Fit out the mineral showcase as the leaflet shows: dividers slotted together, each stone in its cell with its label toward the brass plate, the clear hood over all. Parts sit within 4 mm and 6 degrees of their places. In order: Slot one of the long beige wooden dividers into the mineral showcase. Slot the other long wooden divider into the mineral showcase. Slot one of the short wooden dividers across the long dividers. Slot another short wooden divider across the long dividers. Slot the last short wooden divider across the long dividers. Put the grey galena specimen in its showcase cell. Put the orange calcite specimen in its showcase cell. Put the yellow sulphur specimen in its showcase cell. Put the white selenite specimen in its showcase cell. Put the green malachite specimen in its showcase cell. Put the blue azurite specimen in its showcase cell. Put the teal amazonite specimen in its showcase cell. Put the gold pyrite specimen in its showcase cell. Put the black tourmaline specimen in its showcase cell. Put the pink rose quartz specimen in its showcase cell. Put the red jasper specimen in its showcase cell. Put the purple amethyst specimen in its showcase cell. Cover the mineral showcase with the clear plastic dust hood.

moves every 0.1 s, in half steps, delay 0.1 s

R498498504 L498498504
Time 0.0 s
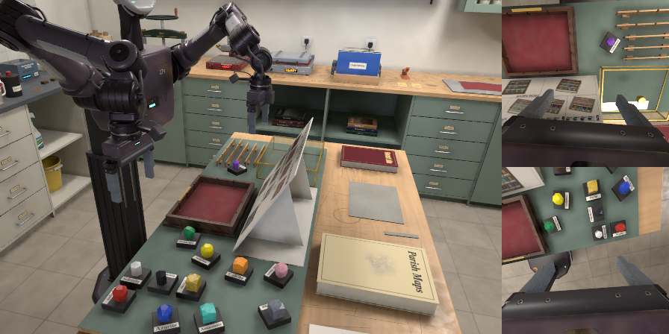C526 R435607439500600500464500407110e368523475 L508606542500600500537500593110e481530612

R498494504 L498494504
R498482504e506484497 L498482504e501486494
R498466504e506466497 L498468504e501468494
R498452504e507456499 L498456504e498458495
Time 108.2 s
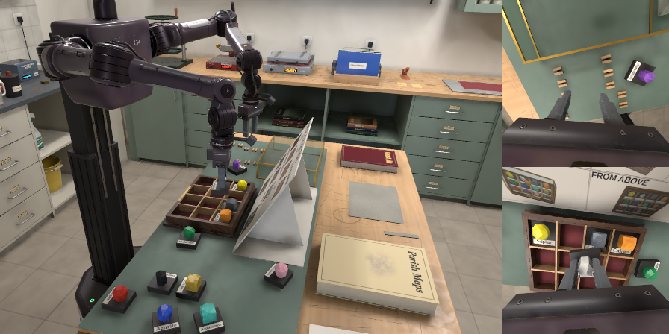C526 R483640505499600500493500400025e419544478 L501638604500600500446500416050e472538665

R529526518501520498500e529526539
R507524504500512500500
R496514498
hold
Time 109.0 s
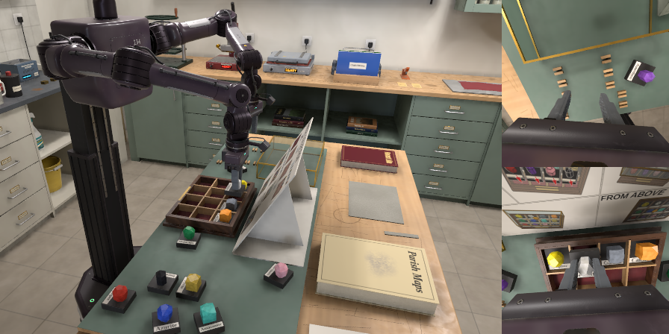C526 R491645510499600500476500403025e426548487 L501638604500600500446500416050e472538665

R495498497
R494498494
hold
hold
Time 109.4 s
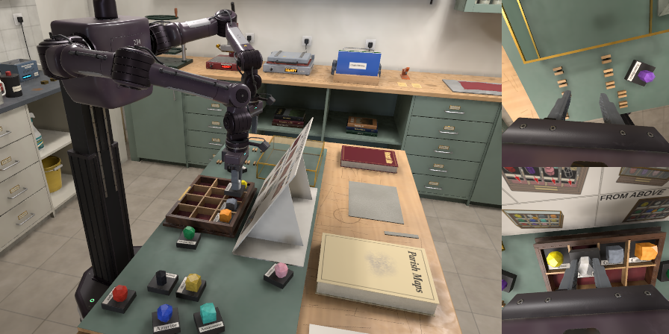C526 R491645510499600500476500403025e426548487 L501638604500600500446500416050e472538665

hold
R496502503501500498500
R498508504
R497510501
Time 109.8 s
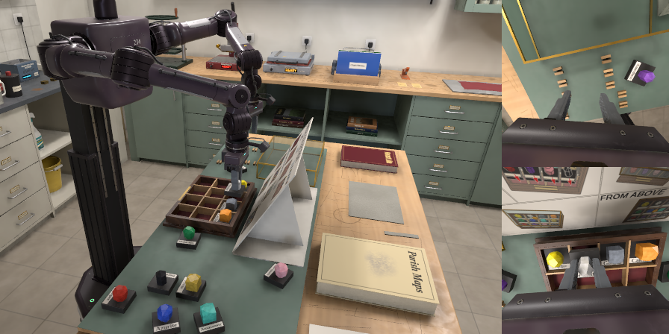C526 R491646510500600500476500403025e426548486 L501638604500600500446500416050e472538665

R498510499
R497518501
R496526500
R496528498
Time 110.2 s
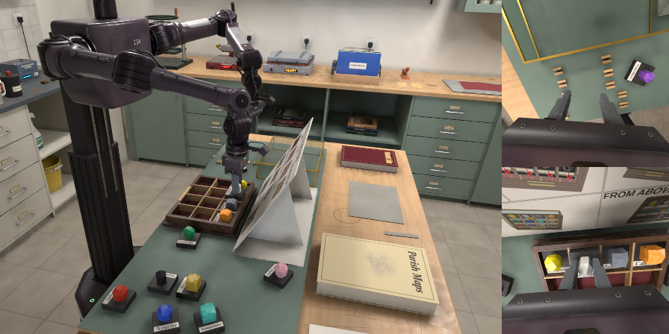C526 R491650510500600500476500403025e426550487 L501638604500600500446500416050e472538665

R496524498499500497500
R496516500
R496508500
hold
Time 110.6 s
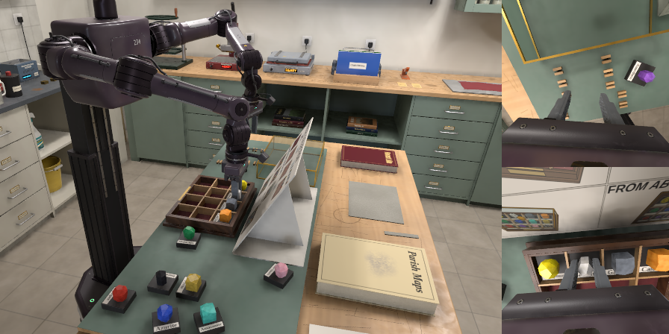C526 R491655510501600500476500403025e427554488 L501638604500600500446500416050e472538665

hold
hold
R496502498500500500510
R496502498500500500505
hold
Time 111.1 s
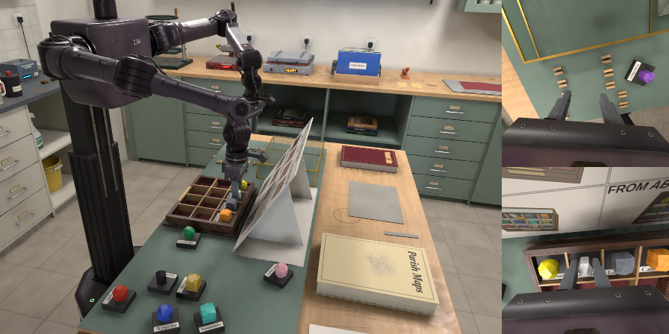C526 R491655510500600500476500403025e427554488 L501638604500600500446500416050e472538665

hold
R497488501
R497468501
R496444498500490500520
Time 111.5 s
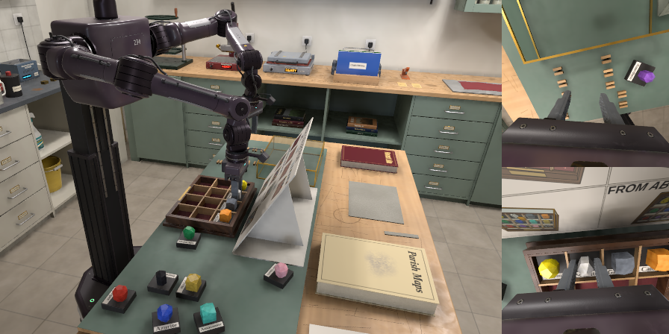C526 R492653510500600500476500403030e427554488 L501638604500600500446500416050e472538665

R495424497500474500500
R484424482500458500500e484442482
R467446457500444500500
R453474436502436501500
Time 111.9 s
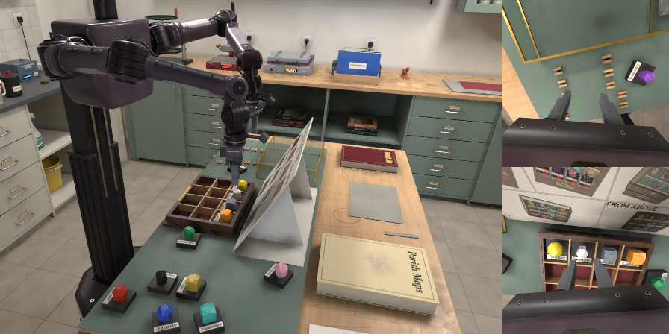C526 R490638507501600500500500400030e424544484 L501638605500600500446500416050e472538665

R447498426502434501500
R448512424500432500500
R449518427500432500500e462486466
R448520428500434500500e460498465
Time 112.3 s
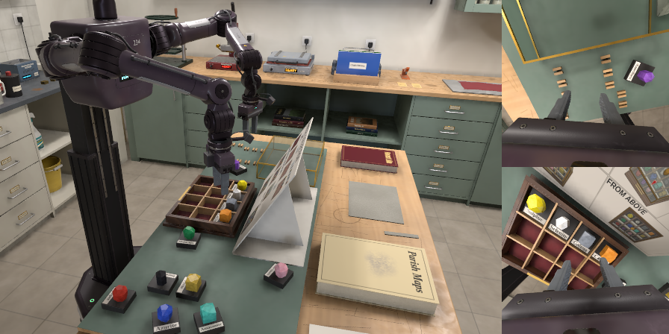C526 R479639491501600500550500413050e414538473 L501638604500600500446500416050e472538665

R446518427500434500500e457510463
R448520428500434500500e455522462
R451518428500434500500e454528464
R453518436500440500500
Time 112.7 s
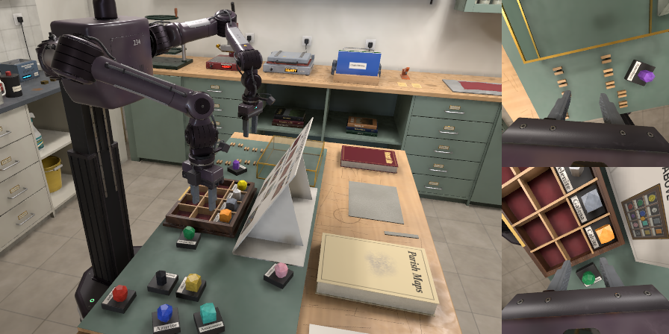C526 R468643475500600501586500449050e403539464 L501638604500600500446500416050e472538666

R461514447500452500500e469516481
R473508462498464499500e479512489
R479506475498474499500e489508494
R487502486500486500500
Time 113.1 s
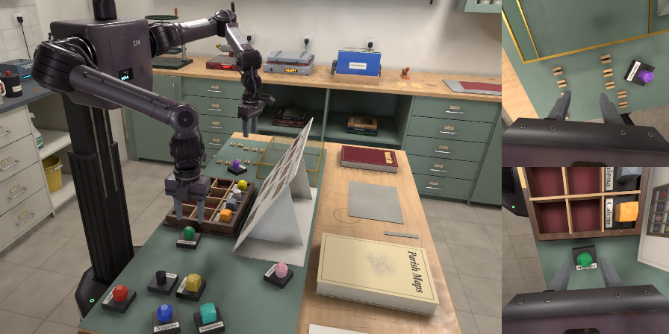C526 R461646464500600501598500481050e394542459 L501638604500600500446500416050e472539665

hold
hold
hold
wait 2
R499498502
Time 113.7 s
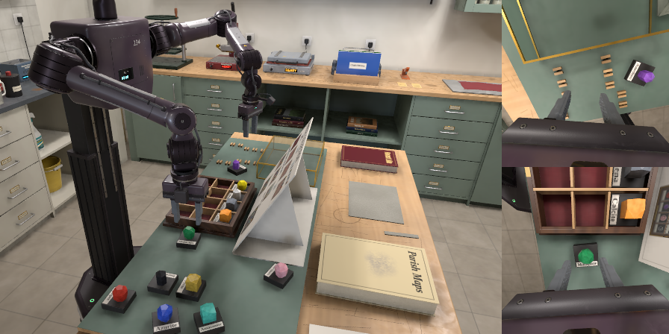C526 R460647463500600501599500485050e393543458 L501638604500600500446500416050e472538665

hold
R499498502
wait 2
R498518499497498501500
R496538498
R498544499
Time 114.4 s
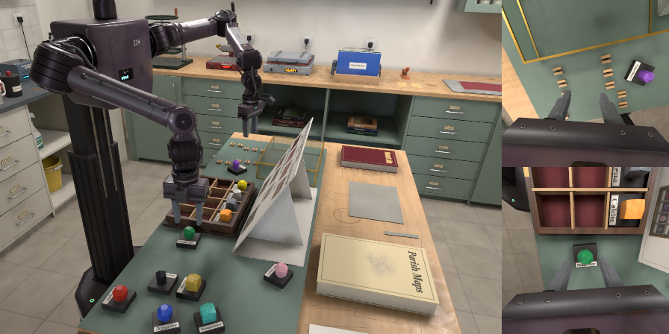C526 R460648463500600500599500485050e394543458 L501638604500600500446500416050e472538665

R498540499
R497528501
R496514503
R497504501
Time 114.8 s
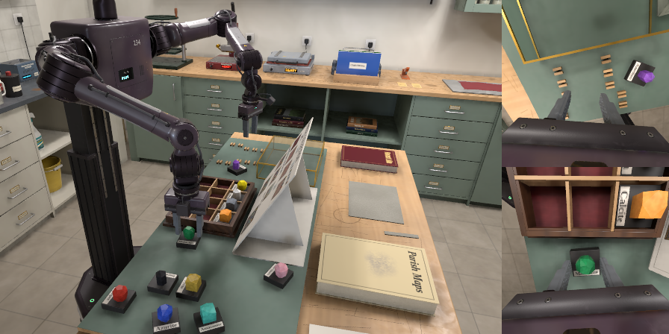C526 R460657462499600500599501485050e396548459 L501638604500600500446500416050e472538665

hold
hold
R499498502500500500460
R499498502500500500460
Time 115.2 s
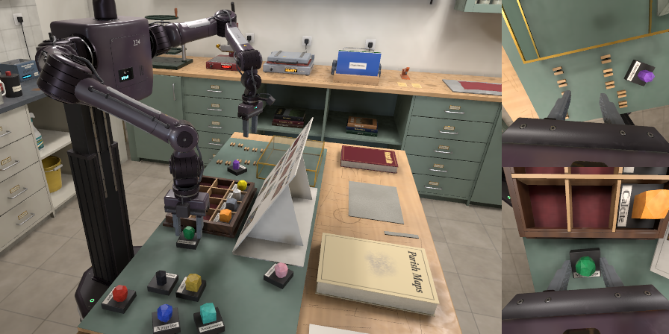C526 R460658462500600500599500485050e397548459 L501638604500600500446500416050e472538665

R497498501500500500460
hold
R497498501498500499462
hold
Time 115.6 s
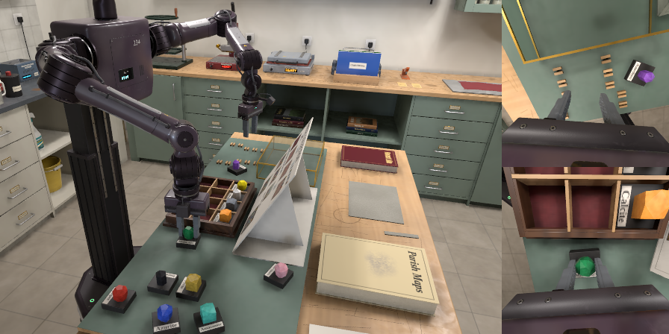C526 R460658462499600500599500485031e397548459 L501638604500600500446500416050e472538665

hold
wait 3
R497478501
R500456504500506500500
R505438521500528500500
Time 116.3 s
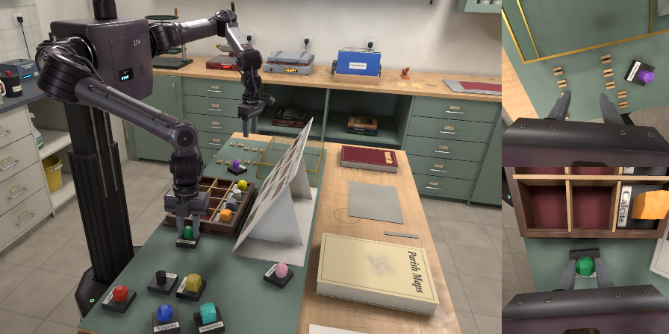C526 R460656463500600499599500485031e396547459 L501638604500600500446500416050e472538665

R508434543500548500500e506476506
R519448570500558500500
R526470590502562501500
R529486598502564501500
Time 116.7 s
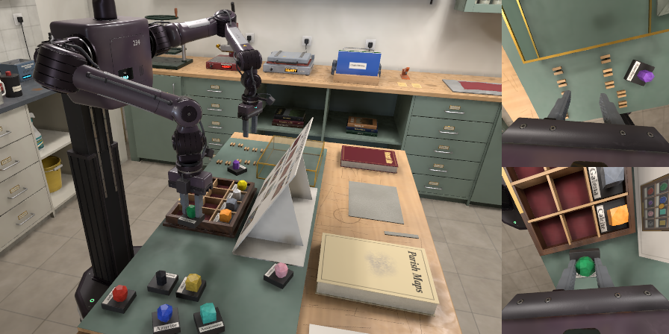C526 R463643472500600499589500455031e396543459 L501638604500600500446500416050e472538665

R531490599500564500500
R528490599500564500500e555500537
R526490598500564500500e559492546
R526490598500562500500e559492550
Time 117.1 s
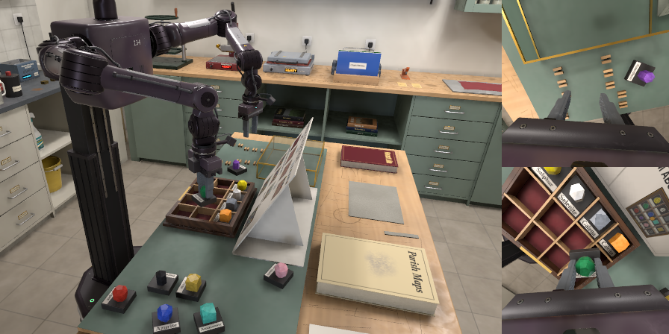C526 R470641494499600500557500418031e407545466 L501638604500600500446500416050e472538665

R526490598500562500500e557496554
R528490595501562498500e554492559
R526498591501562498500e551496562
R522508573500554500500
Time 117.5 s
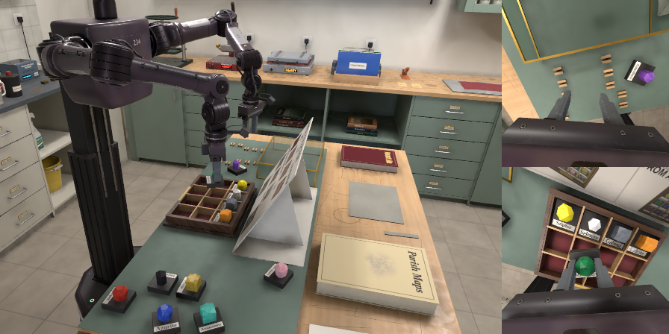C526 R476639516500600500513500401031e419543478 L501638604500600500446500416050e472538665

R516520554500542500500
R507526529501528498500
R500524509501514498500
R496512500500506500500
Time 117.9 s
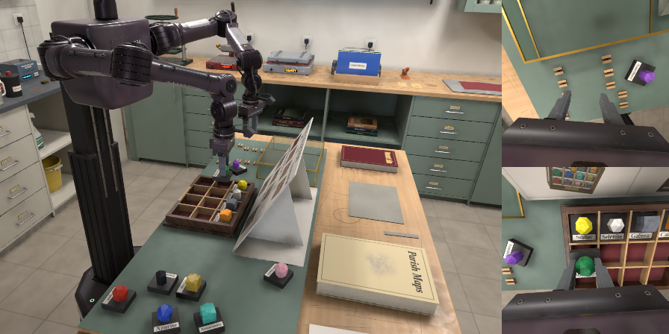C526 R480643529500600500480500402031e426547486 L501638605500600500446500416050e472539665

R496502500500502500500
hold
hold
hold
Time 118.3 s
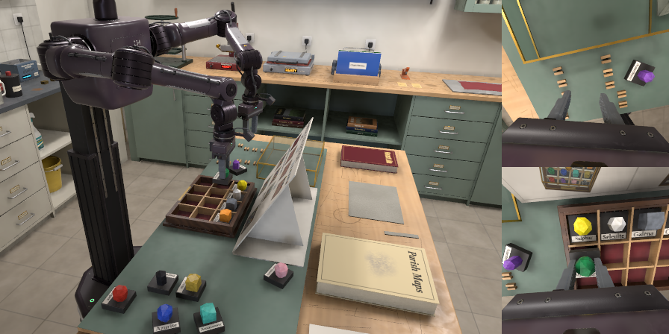C526 R480645529500600500477500403031e426548487 L501638604500600500446500416050e472539665

hold
R496498495
hold
hold
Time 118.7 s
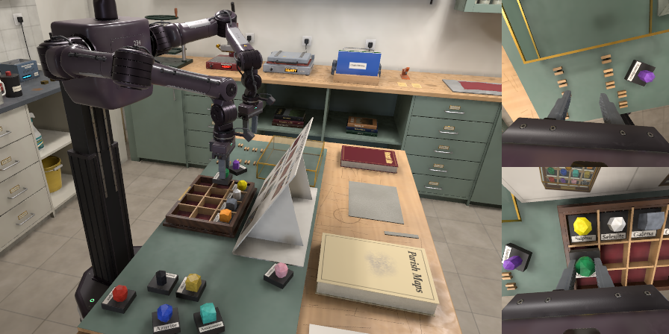C526 R480645529500600500477500403031e426548487 L501638604500600500446500416050e472539665

hold
R497508501501500498500
R497518501
R496524498
